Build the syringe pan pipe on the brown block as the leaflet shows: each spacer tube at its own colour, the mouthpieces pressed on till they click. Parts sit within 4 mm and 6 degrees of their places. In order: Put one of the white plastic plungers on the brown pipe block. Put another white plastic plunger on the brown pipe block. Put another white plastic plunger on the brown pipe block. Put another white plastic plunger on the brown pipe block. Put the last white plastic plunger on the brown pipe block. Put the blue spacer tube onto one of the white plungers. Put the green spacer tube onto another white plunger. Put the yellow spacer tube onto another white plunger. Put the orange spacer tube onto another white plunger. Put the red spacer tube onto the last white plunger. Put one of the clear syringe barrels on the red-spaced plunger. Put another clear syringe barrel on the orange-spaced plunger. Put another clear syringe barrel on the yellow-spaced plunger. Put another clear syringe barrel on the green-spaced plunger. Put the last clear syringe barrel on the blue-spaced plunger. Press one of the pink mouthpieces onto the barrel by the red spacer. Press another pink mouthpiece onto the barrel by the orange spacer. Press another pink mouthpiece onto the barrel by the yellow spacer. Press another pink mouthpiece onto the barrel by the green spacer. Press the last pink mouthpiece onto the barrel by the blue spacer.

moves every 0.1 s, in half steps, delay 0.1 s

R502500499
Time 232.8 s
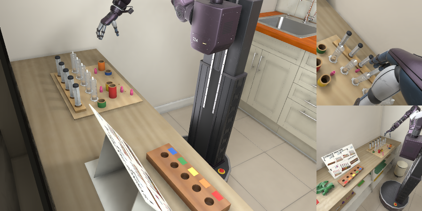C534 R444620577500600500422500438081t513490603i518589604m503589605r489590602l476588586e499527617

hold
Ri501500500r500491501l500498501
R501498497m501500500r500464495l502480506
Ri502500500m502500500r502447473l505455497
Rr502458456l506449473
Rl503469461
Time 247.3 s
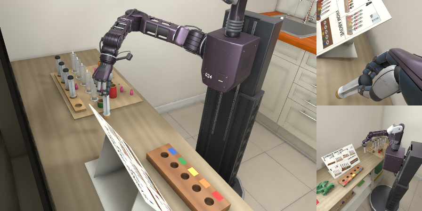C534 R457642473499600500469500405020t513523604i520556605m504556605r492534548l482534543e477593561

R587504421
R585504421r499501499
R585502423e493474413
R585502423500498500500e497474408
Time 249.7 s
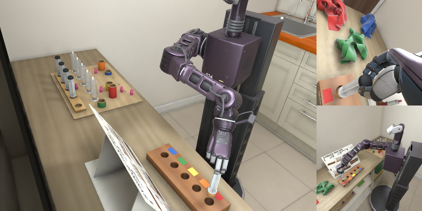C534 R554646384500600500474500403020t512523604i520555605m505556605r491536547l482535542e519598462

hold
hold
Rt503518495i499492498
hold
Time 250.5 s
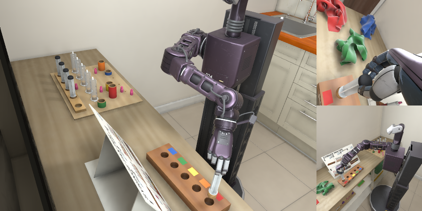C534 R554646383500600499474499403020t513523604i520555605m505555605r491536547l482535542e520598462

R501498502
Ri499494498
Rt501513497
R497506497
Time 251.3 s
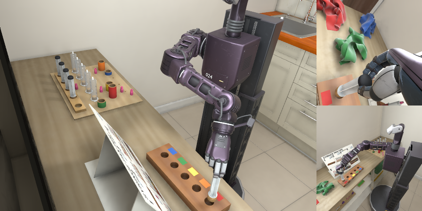C534 R552648382501600499473499404021t513522605i520555605m506556606r491536547l482535542e520600462

R499516498500502500500t501516496e497526497
R501510502i499493498e501518497
Rt501516495m500491496
hold
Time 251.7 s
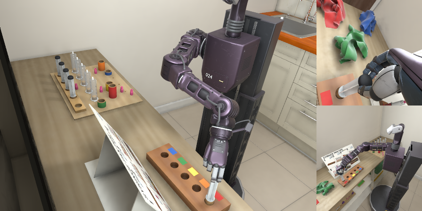C534 R552652382501600499471500404021t513522605i520556605m505556606r491536547l482535542e520604462

hold
hold
R500510500t501517495i499492498
R502520499
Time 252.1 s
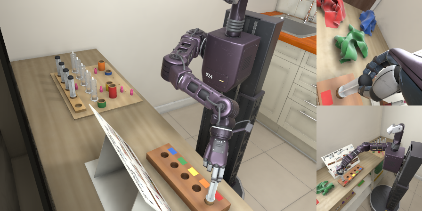C534 R552652382501600499471500404021t513522605i520556605m505556605r491536547l482535542e520604462

R502524499t501518495
R503522501
hold
R503504501e499512503
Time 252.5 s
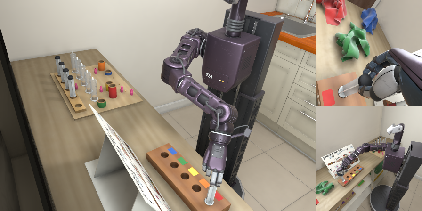C534 R552657381501600499471500404020t513523605i520555605m505556605r491536547l482535542e520607461

hold
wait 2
R500500500t501509498i499496499m500495498
R500498500t500499500i500499500m500499500
Rt500498500i500502500m500502500
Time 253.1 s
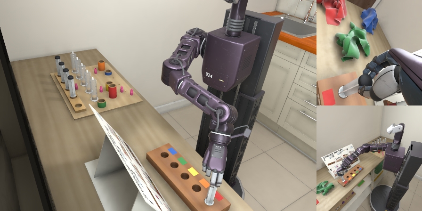C534 R552657381501600499471500404022t512521605i520556605m505556605r491536547l482535542e520608461

R501494502t500496500i500504500m500504500
R501480502t500492500i500510500m500509500r500500501l500500501
R503462501i500508500r500498505l500498504
R503438501t500496500r500499504l500499503
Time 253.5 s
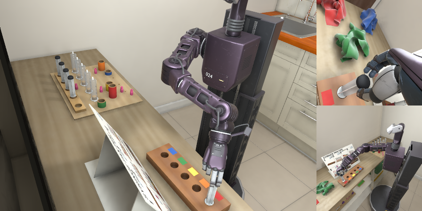C534 R551654381501600499471500404034t512516605i520563605m505562605r491536547l482535543e520608462

R503418503i500501500r500498503l501499505e501446502
R499398504r500500504l501499503e502424506
R494390508l501499503e502412512
R481394524e485410524
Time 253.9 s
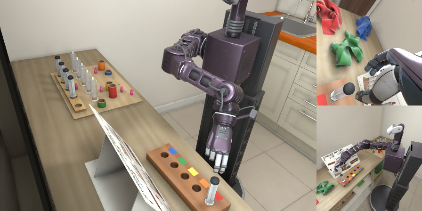C534 R551636382501600499471499404040t512513605i520565605m505565605r491534553l482533548e520597462

R463404540500502500500r500500502l500500501e465414538
R445430560500504500500l500500501e441434550
R430454573500506500500e425452563
R424478580500506500500e423458572
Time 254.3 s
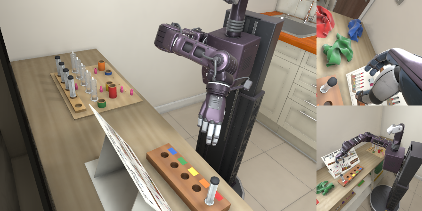C534 R542619391501600499469499405040t512513605i520565605m505566605r491534555l482533550e513580469

R420492581502506499500e425468577
R421498583502506499500e427480581
R421500583502506499500e434482585
R421500583503506501500e445478590
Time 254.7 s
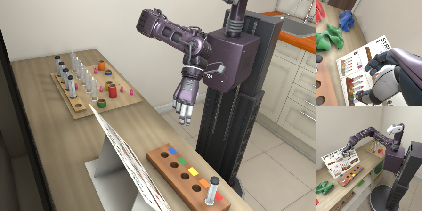C534 R526617408501600498465499406040t512513605i520565605m505566605r491534556l482533550e497573485

R421498583503506501500e448486593
R423498582502506499500e450500592
R421500583502506499500
R421500583503506501500
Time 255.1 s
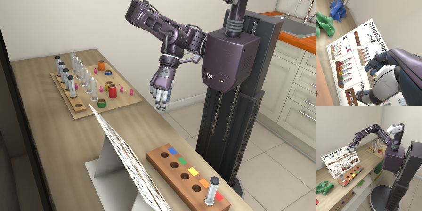C534 R507617427501600499461499408040t512513605i520565605m505566605r491534556l482533550e483571509

R422498580503506501500
R423496582502506499500e473518599
R423496582500506500500e480520600
R422496580501506502500e487524596
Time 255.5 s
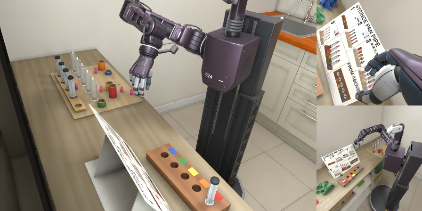C534 R492616442501600499457499410040t512513605i520565605m505566605r491534556l482533550e478574525

R422498580503506501500e492530592
R424496580503508501500e497532588
R424496580e502532584
R424496580500506500500e507532580
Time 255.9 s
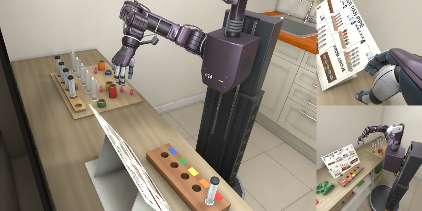C534 R475616459500600499453499412040t512513605i520565605m505566605r491534556l482533550e476580544

R422498580500506500500
R423498582503506501500
R422498580503506501500
R422496580501508502500
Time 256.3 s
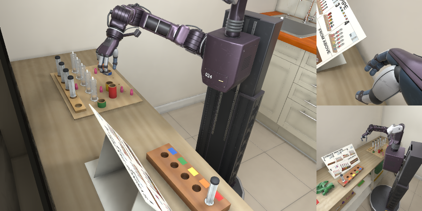C534 R458615476500600499450500414040t512513605i520565605m505566605r491534556l482533550e477587560

R422496580500508500500
R424496580500506500500
R422496580501506502500
R424496578501506502500
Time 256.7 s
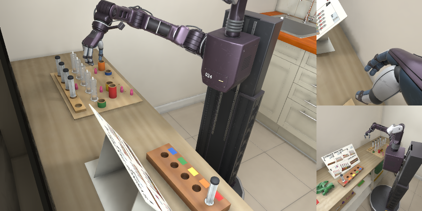C534 R439614495500600499445499416040t512513605i520565605m505566605r491534556l482533550e481594570

R422498580503506501500e507500513
R422498580503506501500
R422496580501506502500
R422498580501508502500
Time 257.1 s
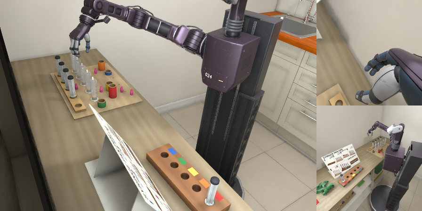C534 R422614512500600499442500419040t512513605i520565605m505566605r491534556l482533550e482594572

R422504579501508502500
R426522573501506502500
R434544566503506501500
R452572549
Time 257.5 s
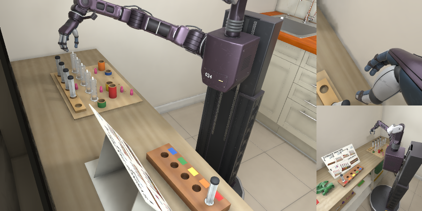C534 R408617526500600499439499421040t512513605i520565605m505566605r491534556l482533550e480594569

R470592530
R486596515501502502500
R496584506
R502562499
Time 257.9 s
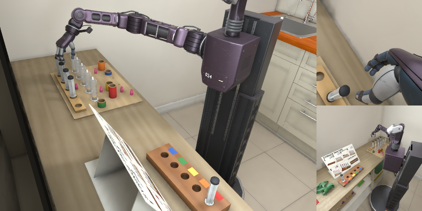C534 R402636532500600500437500422040t512513605i520565605m505566605r491534556l482533550e479599567

R503540497
R503518497
hold
hold
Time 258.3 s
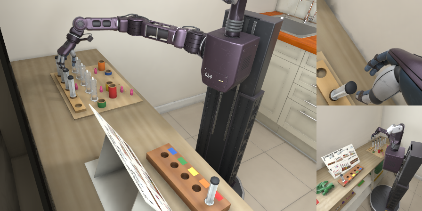C534 R402643532500600500437500422040t512513605i520565605m505566605r491534556l482533550e479602569

hold
hold
hold
R503498497
R505498496
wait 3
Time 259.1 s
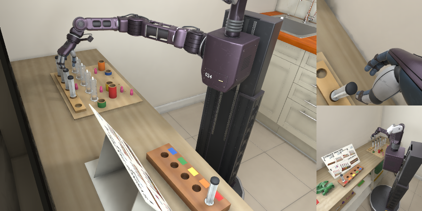C534 R402643532500600500437500422040t512513605i520565605m505566605r491534556l482533550e479602569

R502510499t500504499i500499500m500498499
R503524501t501510499i499496500m500495499r500500498l500500499
R504540501t500504500i499498500m500498500r501500500l501500500
R504548501t501509498i499495499m500495499r500500498l500500499
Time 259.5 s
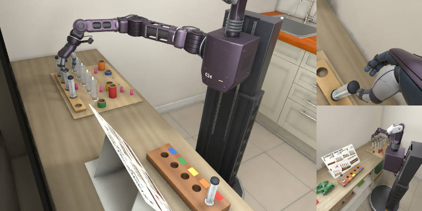C534 R402648532500600500437500422030t513520604i520563605m505562605r492534555l482533550e479604569

R504546501t500496500i500501500m500501500r500500501l500500501
R503538501t500502500i501496500m500496500
R502522499m500497501
R504512499
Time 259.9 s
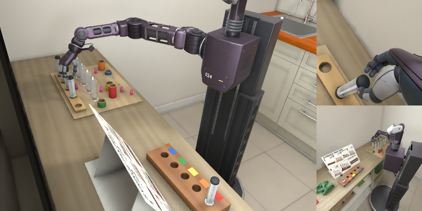C534 R402656532500600500437500422027t513520604i520560605m505560605r492534555l482533550e479606569

R504504499t500503500i500496500m500496500
Rt500498500i500496500m500495500
Rt500499500i500501500m500499500
Rt500508499i499499500m500498499r500500499l500500499
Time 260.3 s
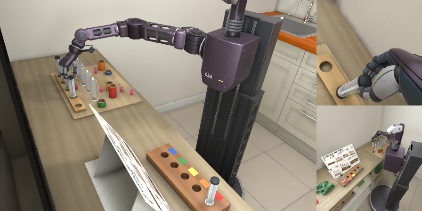C534 R403657532500600500437500422024t513520604i520556605m505556606r492534556l482533551e479606569

Rt501516496i499495499m500496498r500500497l501500498
R504490499t500510498i499496499m500497499
R504474499t501509498i499495499m500495498l501500498
R504452499t501510497i499494498r500500498l501500498
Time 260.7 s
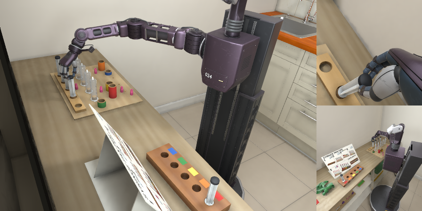C534 R403655532500600500437500422022t513523604i520557605m505557605r492534553l483533548e479606569

R503428497t501512497i499493498m500493497r500500498e501476497
R503414497m500493498r500500498l500500498e498470494
R504410499t501513497r500500498l500500498
R504424499r500500498l500500498
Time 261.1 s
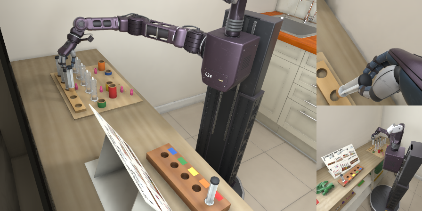C534 R403641532500600500437500422021t513523604i520557605m505556605r492534551l483533546e480602569

R502444499t501515496i499493499m500493498r500500498l500500498
R502470499t501516495i499492498m500492497r500501498l500501498
R502486499
hold
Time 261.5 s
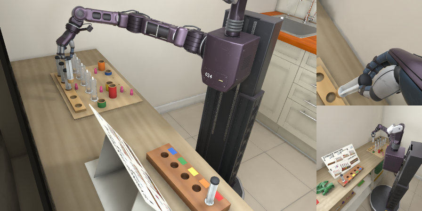C534 R403631532500600500437500422021t513523604i520557605m505557605r492534548l482534544e479598568

Rt501516495m499491497r499501499l500501499
hold
R505500496t502517495i499491498
R514500486
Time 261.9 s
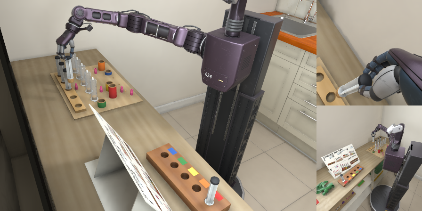C534 R403631532500600500437500422020t513523604i520557605m504556605r491535547l482535543e479598568

R527502475
R543502459500498500500
R557504446
R570506433
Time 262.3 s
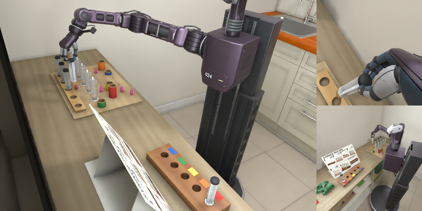C534 R409632526500600500438500422020t513523604i520556605m504556605r491535547l482535543e481599572

R578506426
R579506423
R578508421499498498500
R580508421
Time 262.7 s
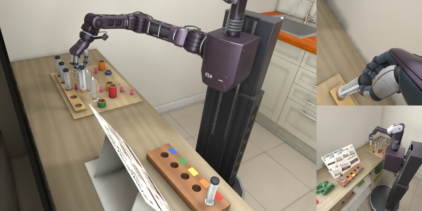C534 R424634511499600500438500422020t513523604i520556605m504556605r491535547l482535543e484601576

R580508421500498500500
R582508420e492490484
R580508421e488484479
R580506421499498498500
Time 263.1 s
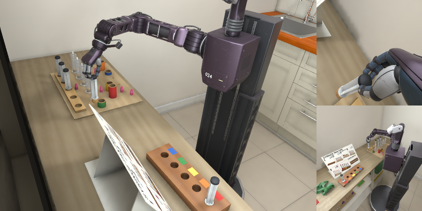C534 R441635494499600500439500421020t513523604i520556605m504556605r491535547l482535543e483601575

R579508423
R579508423
R580508421
R580508421500498500500
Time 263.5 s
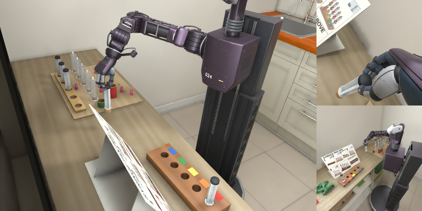C534 R457637479500600500439500421020t513523604i520556605m504556605r491535547l482535543e478597566

R578508421e477478430
R581508423e481476416
R579506423t501517494r500501499e485478410
R579508423e489482404
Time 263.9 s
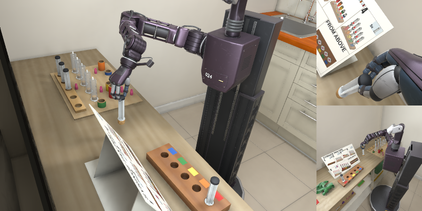C534 R476639460500600501440500420020t513523604i520556605m504556605r491535547l482535543e473592545

R579508423499498498500e497480401
R581506423e506470398
R581506423498498501500e519458392
R580506421e529458390
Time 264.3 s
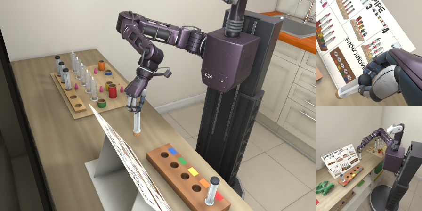C534 R490641446500600500441501420020t513523604i520557605m504556605r491536547l482535543e473588528

R581508423e534470393
R581508423500498500500e546470395
R579508423e551478399
R579506423e553492405
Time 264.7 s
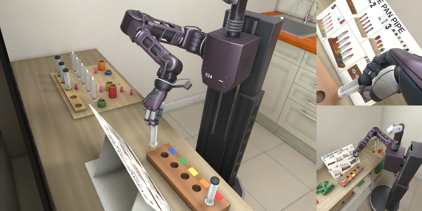C534 R507643430500600500441500419020t513523604i520557605m504556605r491536547l482535543e481580505

R581506423e555504409
R579508423e560510413
R580508425500498500500e565514420
R582506425e567522425
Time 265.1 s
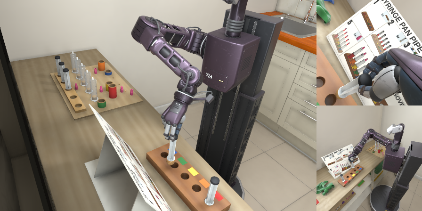C534 R523645414500600501441501419020t513523604i520557605m504556605r491536547l482535543e493580486

R580506425498498501500e561542432
R570506433e555552440
R558508443e554538454
R542504458
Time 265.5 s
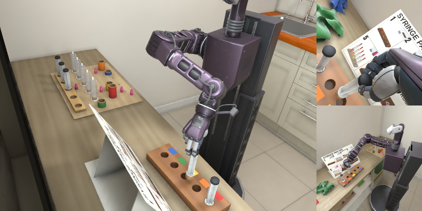C534 R539646399500600501442500418020t513523604i520557605m504556605r491536547l482535543e507587471

R531502472
R515500488
hold
hold
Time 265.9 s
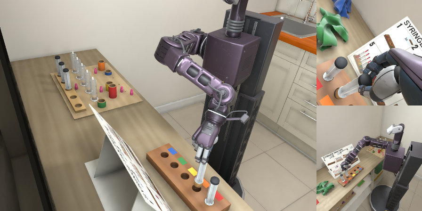C534 R544647394500600500442500418020t513523604i520557605m504556605r491536547l482535543e514590466

hold
hold
R501500502
hold
R501500504t500516495i499491497m501492497
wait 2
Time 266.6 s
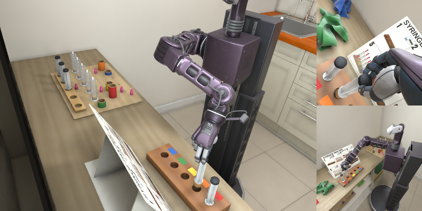C534 R544647394500600500442500418020t512523604i520556605m505556605r491536547l482535543e514590466

hold
R498510501500496500500
R497520499498494501500t503517495e490520501
R498524501e489532500
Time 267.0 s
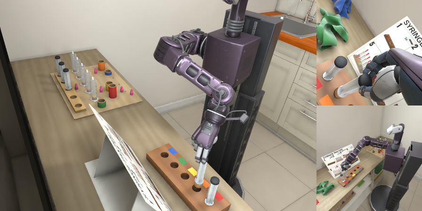C534 R543648395500600500444500417020t511523604i520556605m506556605r491536547l482535543e513592466

R500520500e492526501
R502512499e497518499
R503504501e498506501
hold
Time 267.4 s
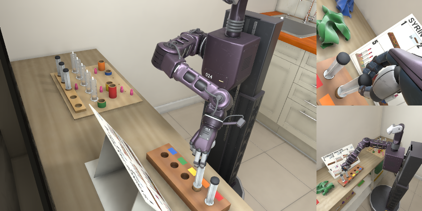C534 R543652394500600499445499417020t512523604i520556605m506556605r491536547l482535543e512596466

hold
hold
R500510500
R502520499t504517495e499522498
R503524501e496534499
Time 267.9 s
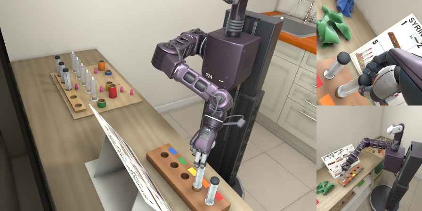C534 R543652394499600499445499417020t512523604i520556605m506556605r491536547l482535543e512597466

R503522501e497530499
Re498514501
R503504501
hold
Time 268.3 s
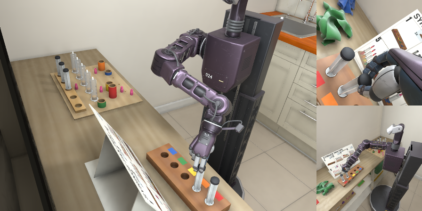C534 R543657394499600499445499417020t514523604i520556605m506556605r491536547l482535543e512602466

hold
Rt501513496i499493498m499494498
R500498500t500504499i499498499m500498499
Rt500499500i500501500m500501500
R500494500t500497500i500503500m501503500
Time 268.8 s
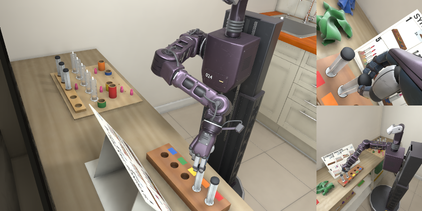C534 R543657394499600499445499417022t514522604i520557605m505557605r491536547l482535543e512602466

R503480501t500495500i500505500m500505500
R499466504t500491500i500508500m500508500r500499503l500500502
R484460521t499494500i500505500l500499503
R463460539m500503500r500498506l500498505
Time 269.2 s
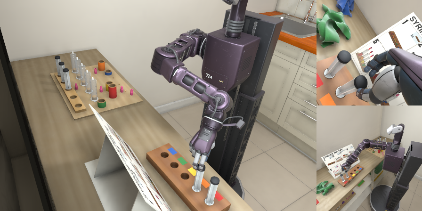C534 R542651396499600499445499417038t513514604i520565605m506565605r491535549l482534544e509599467

R440472559500498500500r500499503l500499503e433462551
R428488572e428448566
R422496579r500500502l501500501e427458575
R422498579e429478580
